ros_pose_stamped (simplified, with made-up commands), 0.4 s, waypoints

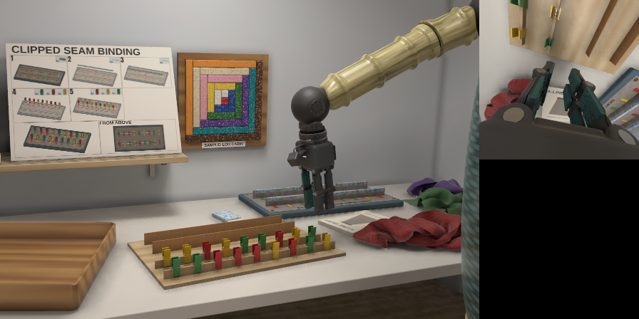R 667 -25 876, 1 -17 -99, 100 -2 1, 28. Base. Camera -306 699 1200, 87 -46 -19, -46 -89 2
pose: {position: {x: 0.6673, y: -0.0250, z: 0.8758}, orientation: {x: 0.711, y: 0.698, z: -0.055, w: 0.063}}
gripper: {position: 0.0280}
base: {forward: 0.0000, left: 0.0000, turn_left: 0.000}

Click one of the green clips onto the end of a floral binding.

pose: {position: {x: 0.6371, y: 0.0027, z: 0.8563}, orientation: {x: 0.708, y: 0.701, z: -0.061, w: 0.065}}
base: {forward: 0.0001, left: 0.0000, turn_left: 0.000}
